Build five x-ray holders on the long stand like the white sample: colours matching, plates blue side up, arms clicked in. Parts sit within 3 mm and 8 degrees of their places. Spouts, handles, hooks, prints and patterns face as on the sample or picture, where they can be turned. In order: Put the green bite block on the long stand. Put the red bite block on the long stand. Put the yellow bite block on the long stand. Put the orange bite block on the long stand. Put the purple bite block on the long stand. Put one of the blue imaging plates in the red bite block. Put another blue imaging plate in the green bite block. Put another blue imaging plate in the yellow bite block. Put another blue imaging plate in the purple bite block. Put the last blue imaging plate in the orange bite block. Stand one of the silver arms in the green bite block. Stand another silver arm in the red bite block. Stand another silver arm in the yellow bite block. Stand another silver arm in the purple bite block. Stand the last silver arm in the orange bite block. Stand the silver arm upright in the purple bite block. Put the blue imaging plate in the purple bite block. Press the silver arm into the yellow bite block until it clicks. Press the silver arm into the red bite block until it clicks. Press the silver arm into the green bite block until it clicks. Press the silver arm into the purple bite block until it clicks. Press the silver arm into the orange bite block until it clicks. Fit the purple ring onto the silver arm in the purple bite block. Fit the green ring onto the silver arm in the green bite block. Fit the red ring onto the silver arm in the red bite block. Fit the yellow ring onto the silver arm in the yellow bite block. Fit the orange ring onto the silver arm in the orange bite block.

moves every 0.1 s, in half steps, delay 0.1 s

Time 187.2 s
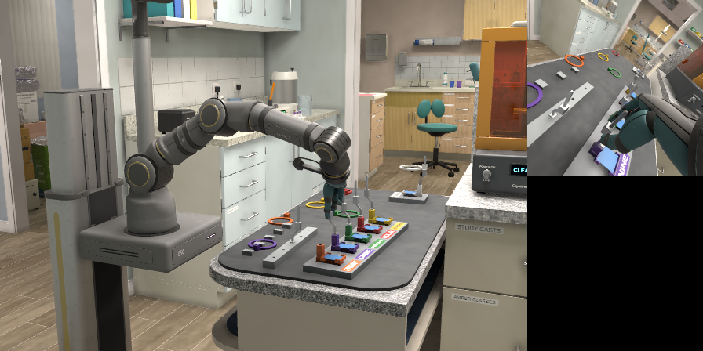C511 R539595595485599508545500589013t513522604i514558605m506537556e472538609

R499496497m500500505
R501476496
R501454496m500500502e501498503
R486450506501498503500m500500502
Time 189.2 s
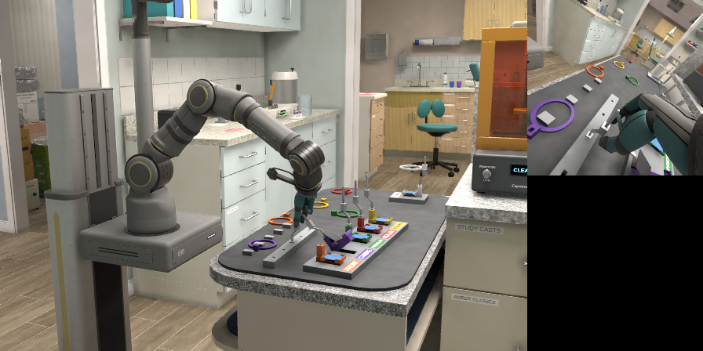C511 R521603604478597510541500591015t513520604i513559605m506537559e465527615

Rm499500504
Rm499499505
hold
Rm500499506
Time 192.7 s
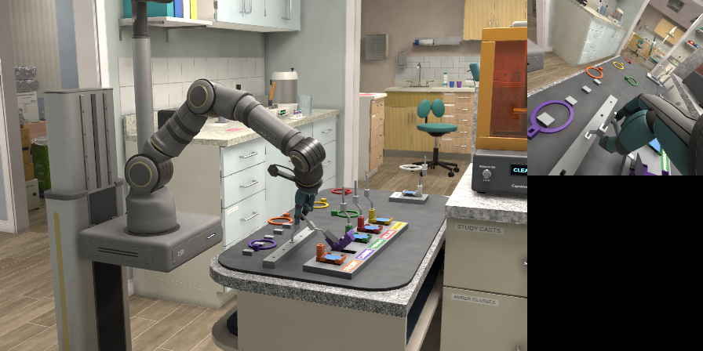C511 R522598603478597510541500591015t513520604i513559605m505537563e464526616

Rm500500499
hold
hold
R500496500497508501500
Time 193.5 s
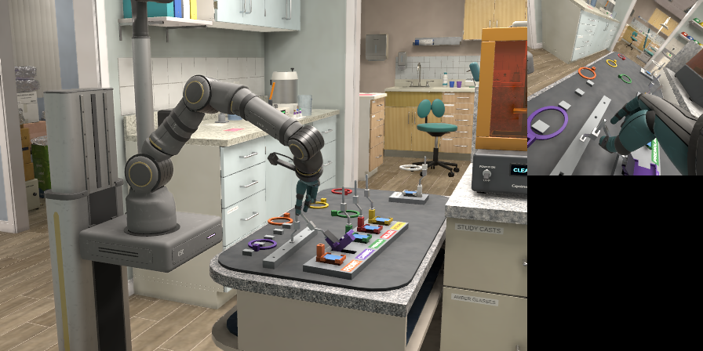C511 R522594603477597508554506584015t513520604i513559605m505537563e461523618

R500488500489544509500
R498488499489544509500
R498488499489544509500
R498486499491544510500
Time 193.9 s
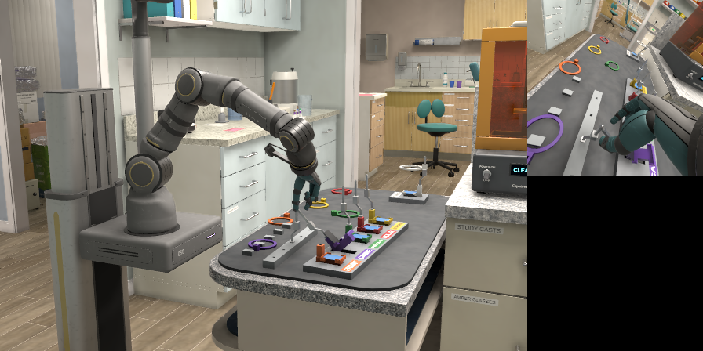C511 R522592603474596508574515566015t513520604i513559605m505537563e456518621

R500486500491546510500
R498490499493546510500
R499492497493544510500
R499494497494544511500
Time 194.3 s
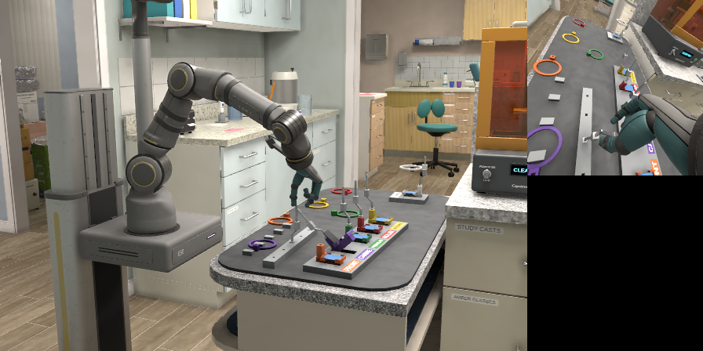C511 R522590603470595511588523541015t513520604i513559605m505537563e451516624

R498494499495544509500
R498494499497546510500
R498494499498546508500
R499494497498546508500
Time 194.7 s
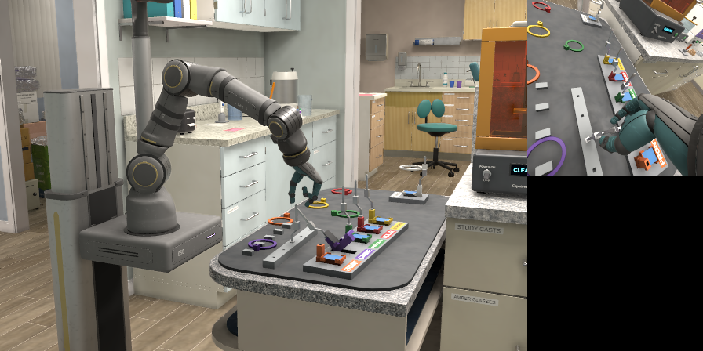C511 R521589604469593518595529514015t513520604i513559605m505537563e447514626

R499494497498546506500
R497494497500546506500
R496496499500546506500
R496496499499546504500
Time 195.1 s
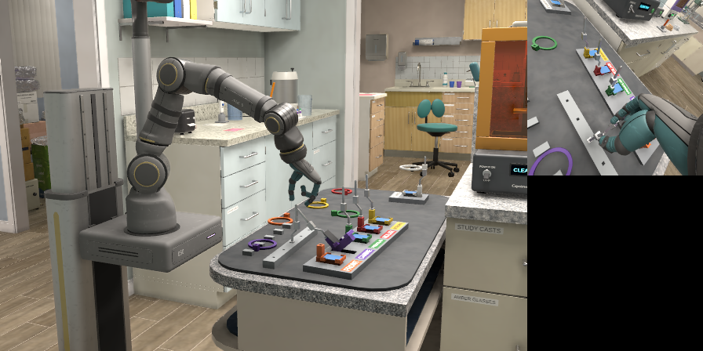C511 R521588604471592526593533486015t513520604i513559605m505537563e444512628

R497496497499546502500
R496496499499546502500
R496494499499546502500
R496494499498546499500
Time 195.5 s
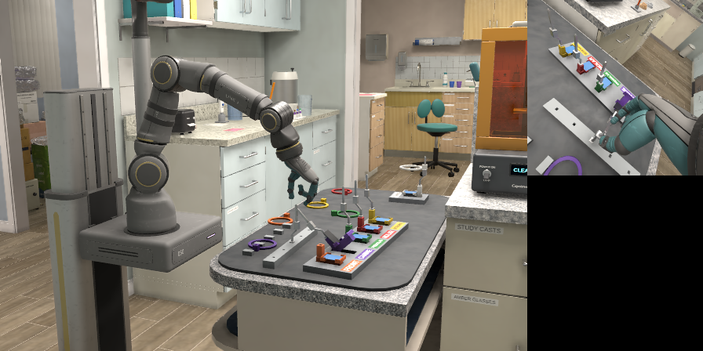C511 R520588604479592533585534460015t513520604i513559605m505537563e440511628

R496494499498546499500
R496496499499546497500
R496498499497546497500
R496500499495546496500
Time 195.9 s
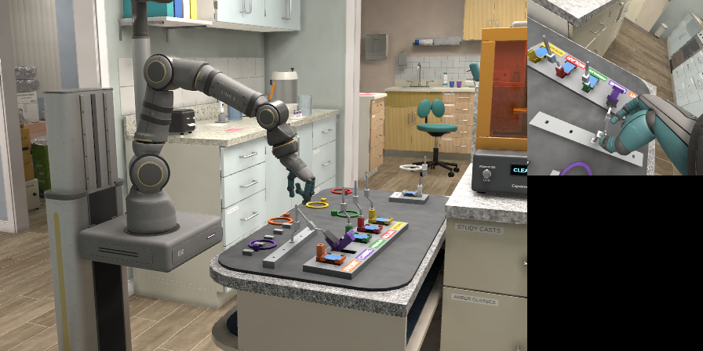C511 R520587604490593536570532437015t513520604i513559605m505537563e435510628

R496502501495546496500
R496502501493546496500
R496504501493546496500
R497506501491546495500
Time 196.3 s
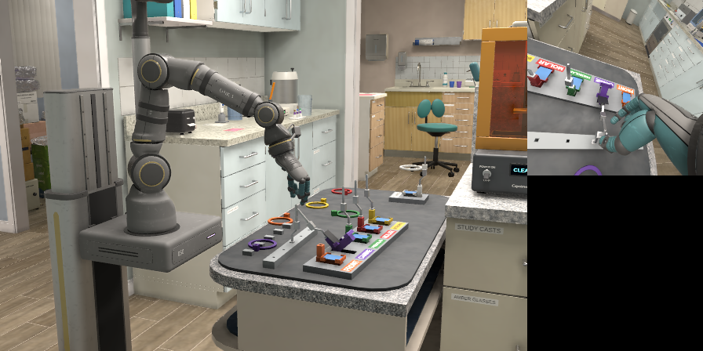C511 R519588604503594533550528418015t513520604i513559605m505537563e432509628

R497508501490546497500
R497510503489546496500
R496512501488546498500
R497514503488546498500
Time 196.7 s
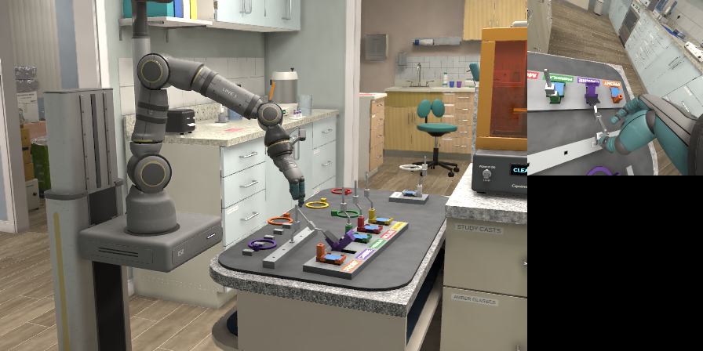C511 R519589604513596525525521406015t513520604i513559605m505537563e432509629

R497516501488546498500
R497516501485546500500e531506527
R497516503485544500500e536508532
R499514504485544502500
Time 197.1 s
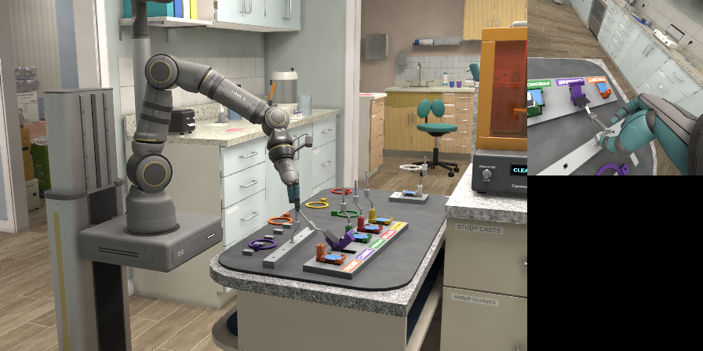C511 R519592605519598512497513401015t513520604i513559605m505537563e437510634

R499514502487544502500
R497516501486544504500
R499514502486542504500
R499512502488534505500
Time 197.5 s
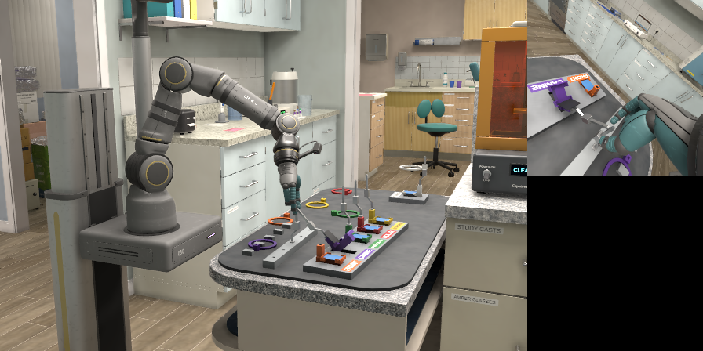C511 R518595605518598498470504405015t513520604i513559605m505537563e445514640

R499508502492524504500
hold
hold
R501500498500502500500
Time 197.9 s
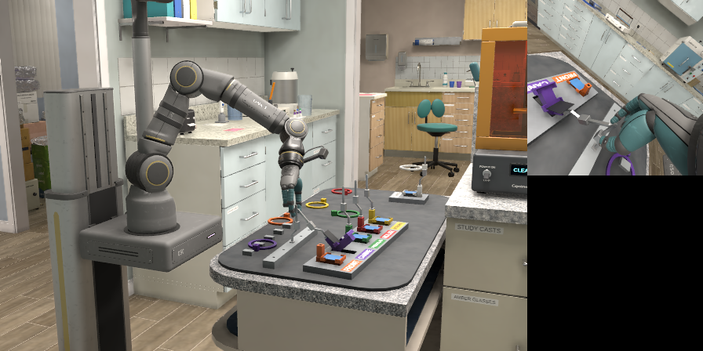C511 R518596605516598493460500408015t513520604i513559605m505537563e449516643

hold
hold
R504518495
R506536494
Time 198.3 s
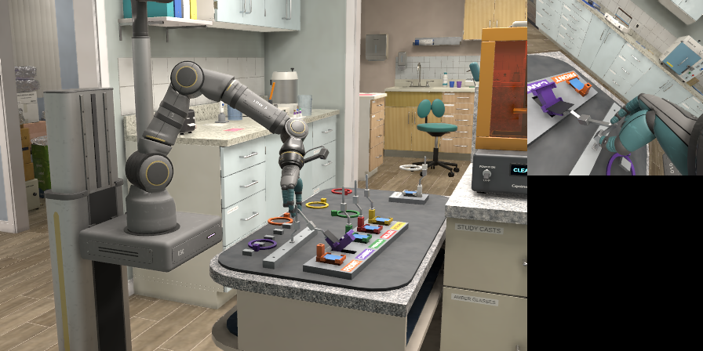C511 R518597605516598493460500409015t513520604i513559605m505537563e450516643

R506544494
R504538495
R503522497
hold
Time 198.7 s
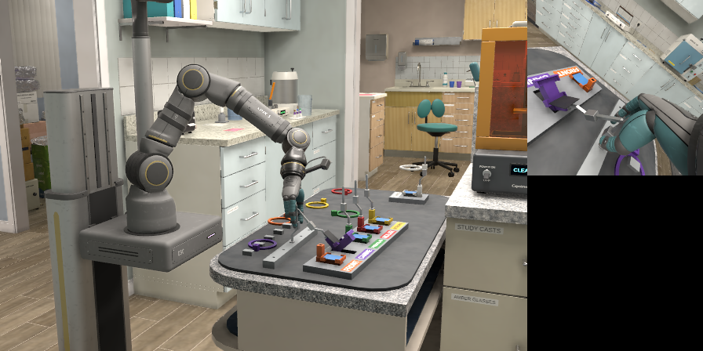C511 R519604604516598492459500409015t513520604i513559605m505537563e453518644

R501502498
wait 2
Rt500502500i500497500
Rt500504500i500495500
hold
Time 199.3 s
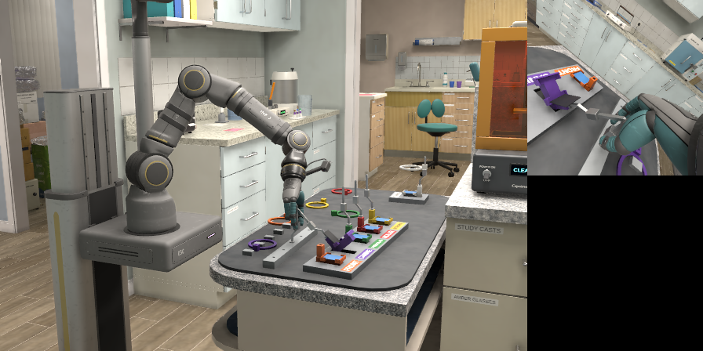C511 R520604604516598493460500409013t513521604i513557605m505537563e454518645

Rt499504500i500495500
Rt499504500i500495500
Rt500503500i501495500
Rt500504500i501495500
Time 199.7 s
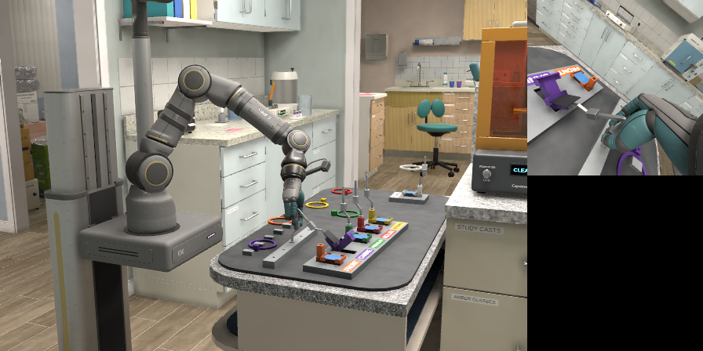C511 R520604604516598493460500409006t512526604i513551605m505537563e454518645

Rt500504500
Rt500501499i500498499
Rt501505498i501494497m500500498
R501496498t501507498i501492497m500500497
R501482498t501508498
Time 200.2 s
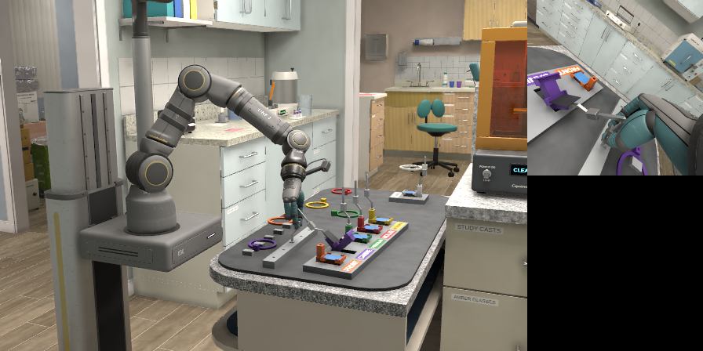C511 R520604604516598493460500409004t513526604i514549605m505537562e454518645

R501466498m500500497
R501458498503498499500
R501460496504494499500m500500497
R500472492507484498500t501509498i501493498
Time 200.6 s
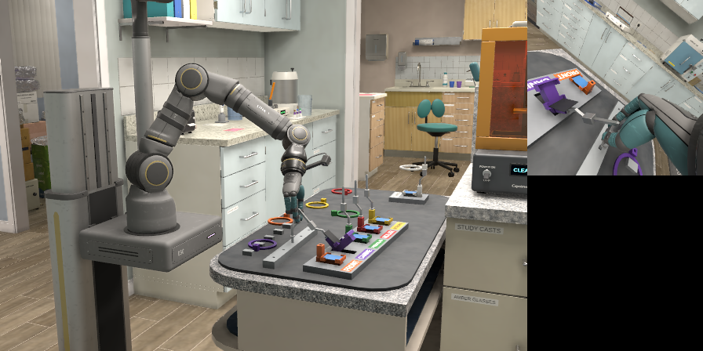C511 R520599604516598493460500408003t513527604i514548605m505537559e451516643

R502484488507478498500t501510497i501492497m500500497
R502492488507476498500i502491497
R500496492505482497500t501510497i502489497m500500498
Rm500500498
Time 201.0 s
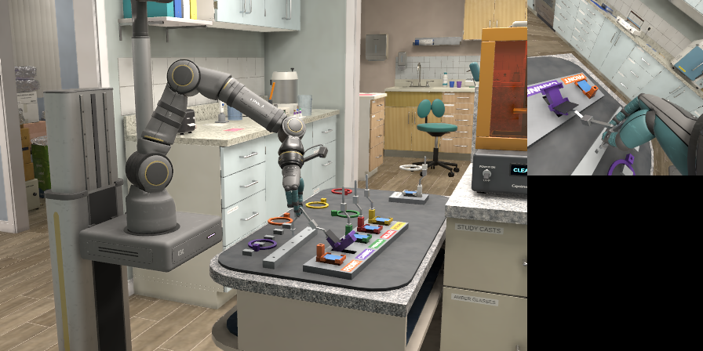C511 R520596603518598500472505404002t513528604i514548605m505537556e447514639

R499498496503496499500m500500498
hold
hold
hold
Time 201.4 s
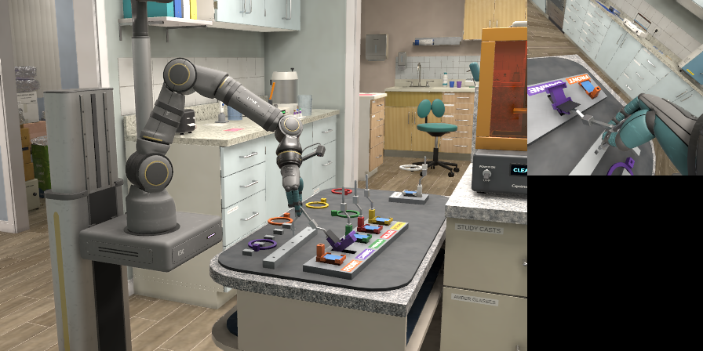C511 R520596602519598502475506403002t513527604i514548606m505537554e446513639

R501498496503492499500
R502498492504484499500
R502496486509472499500
R503496484511466497500
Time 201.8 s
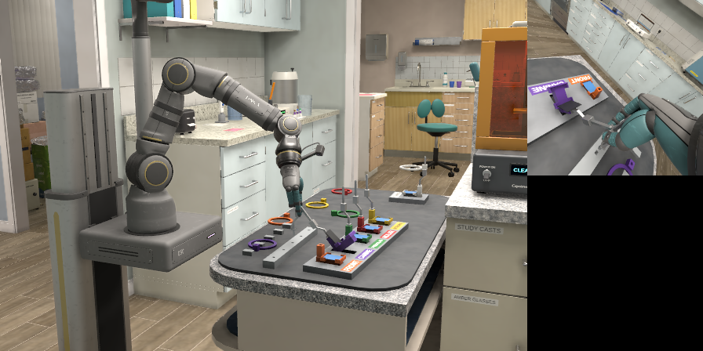C511 R520595602519598505481508402002t513527604i514548606m505537554e444513637

R504494482513460498500
R504494480515458500500
R506492481515456500500
R506492481515456500500
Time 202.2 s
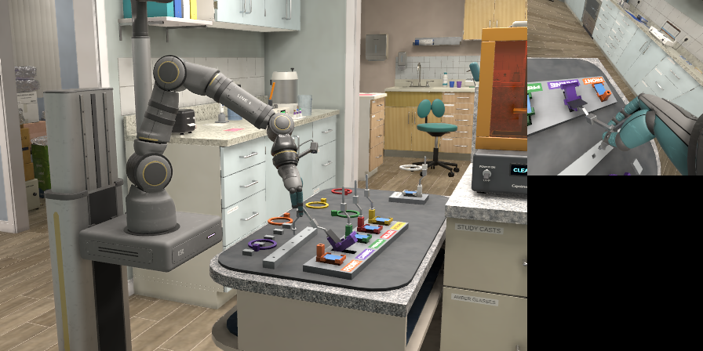C511 R521595599517597517506517402002t513527604i514548606m505537554e440511633

R506492481512456502500
R506494481511456504500t501507498i500493497m500501499
R506494481510456503500t501504499i500496498
R507492483510456503500m500500501
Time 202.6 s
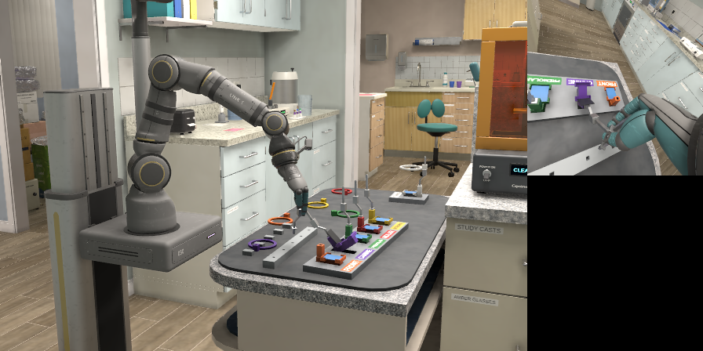C511 R522593597509595529532524409003t513527604i513548606m505538553e439511630

R505494483510456503500m500499502
R507494483509456505500
R507494483507456504500
R507494483505454504500t501506498i501494498m500500501
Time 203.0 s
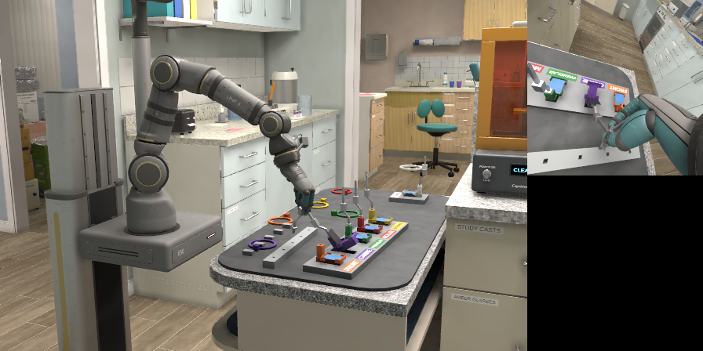C511 R523592594498594535555530422003t513527604i513549605m505537555e442512628

R507494483505454504500t501507498i501493498
R507494483503454503500t501508498i501492497m500500499
R505494483503454503500t501509498i502491497m500501498
R505496483502454501500t501510497i502490496
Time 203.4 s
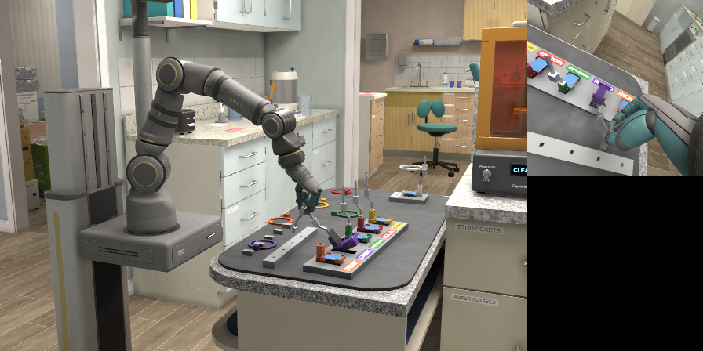C511 R524591591486593535574534441003t513527604i513549605m505537555e446513625

R507496483502454501500i502490496
R507496485500456500500m500500499
R507496485501456498500
R505496485501456498500
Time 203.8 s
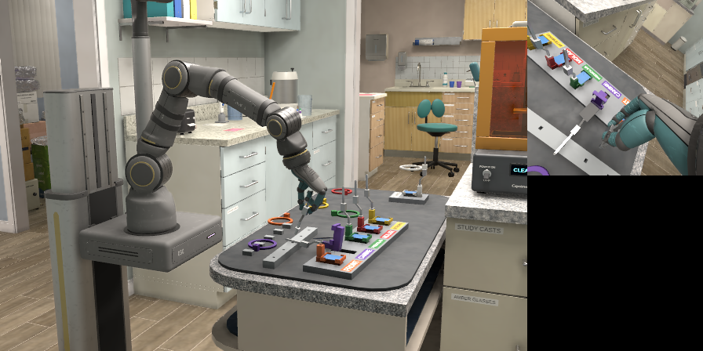C511 R525590588476592530587534465003t513528604i514548605m505538553e450515622

R505496485501454496500
R505496485499454496500
R505496485500456494500t501508498i501491498
R504496487500456494500t500505499i500495499
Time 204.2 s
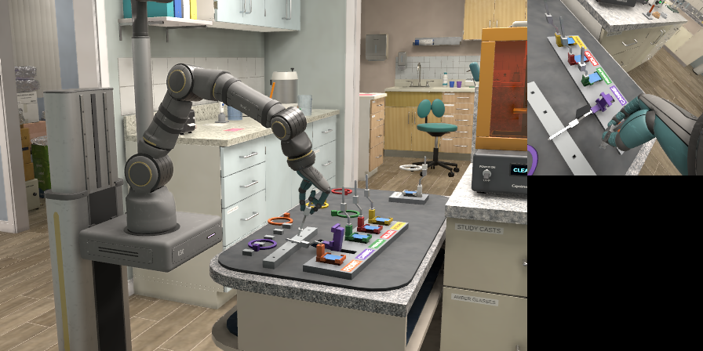C511 R525590586471593522594532491003t513528604i514548605m506538553e453518618

R504496487500456492500t500504499i500496499m500500501
R504498487500456492500i500495498m500499502
R505498485503456490500t501505499
R505498485503456490500m500500502
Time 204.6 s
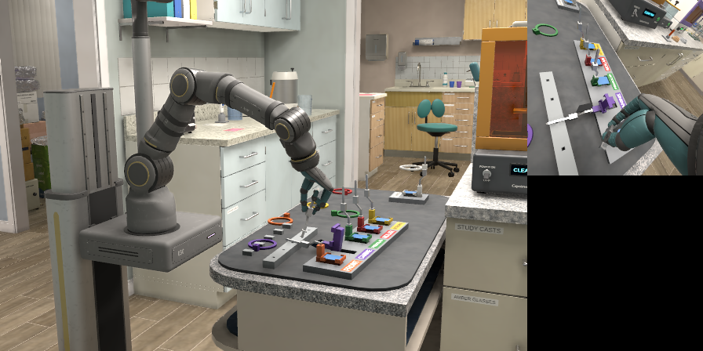C511 R526589583470594514595527518003t513527604i513549605m506537554e456520614

R503498484506456489500
R502498486506456489500
R502498486506458489500
R505496485506458489500e520528475
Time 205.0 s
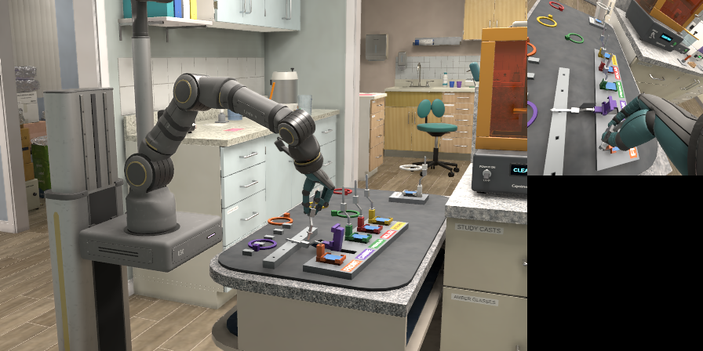C511 R527589580473596509587520544003t513527605i513549605m506537555e458524608

R503498484508458488500e523532474
R503498484510456488500e522536469
R503500484512458489500
R502498486511458491500
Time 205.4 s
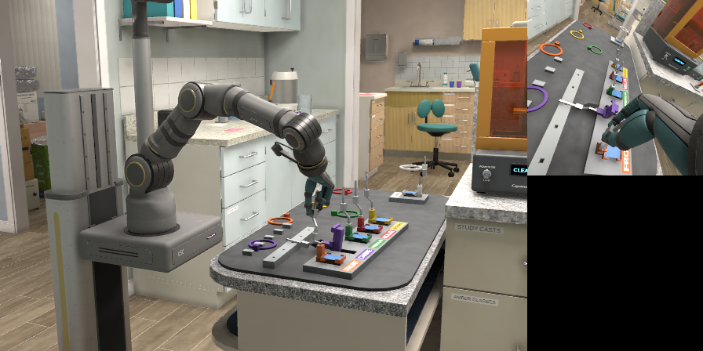C511 R528589577478597507573512567003t513527605i513549605m506537555e462530603

R502500486511460491500
R504498487511460493500
R504500489510468495500
R501500490508478496500
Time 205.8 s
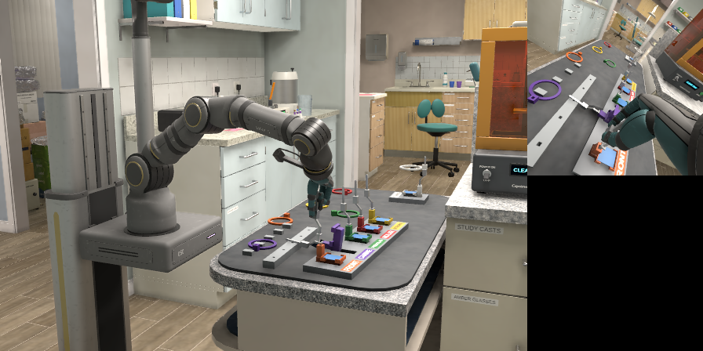C511 R529589575481598509554503584003t513527605i513549605m506537555e467539597

R499500496503488497500
hold
R500498500500498500500
hold
